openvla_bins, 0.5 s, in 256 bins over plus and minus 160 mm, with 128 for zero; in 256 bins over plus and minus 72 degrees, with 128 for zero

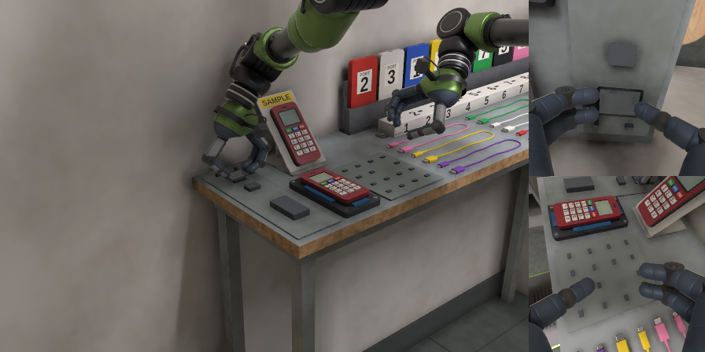R 266 -90 1233, -68 71 17, -37 -54 76, 44, tips 0 -31 129, 12 30 131, -12 30 131. L -53 -2 1239, 2 91 42, -80 26 -53, 35, tips 0 27 129, 12 -26 130, -12 -26 131. Base. Camera 534, -3 -90 -42

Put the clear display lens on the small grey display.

128 128 128 128 128 128 89 128 128 128 128 128 128 128 128 128 166 117 112 128 128 128 41 128 128 128 128 128 128 128 128 128 128 128 128
